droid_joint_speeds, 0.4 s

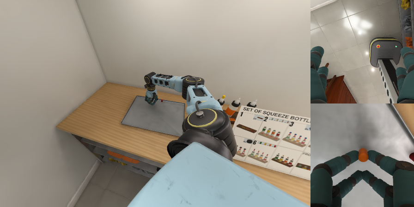R joints 55 67 -67 62 83 -76 103, 476 -542 48, 0 0 -100, -34 -94 0, 9, tips 19 -11 130, 19 14 131, -19 6 130, -19 -5 130. L joints 105 70 -94 103 -83 98 -57, 455 342 264, 0 0 -100, 0 -100 0, 112, tips 19 66 131, 19 -66 131, -19 -66 131, -19 66 131. Torso joints 782. Base. Head -54 44. Camera 103 -67 626, 41 -58 -70, -81 -58 0

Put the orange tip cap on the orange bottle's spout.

[-0.18, 0.87, 0.06, 0.86, 0.33, 0.04, 0.12, 1.00, 0.000, 0.000, 0.000, 0.000, 0.000, 0.000, 0.000, 0.000, 0.000, 0.000, 0.000, 0.000, 0.00, -0.01, 0.00, -0.02, 0.00, 0.00, -0.01, 0.00, 0.000, 0.000, 0.000, 0.000, 0.000, 0.000, 0.000, 0.000, 0.000, 0.000, 0.000, 0.000, 0.000, 0.000, 0.000, 0.000, 0.00, 0.00]
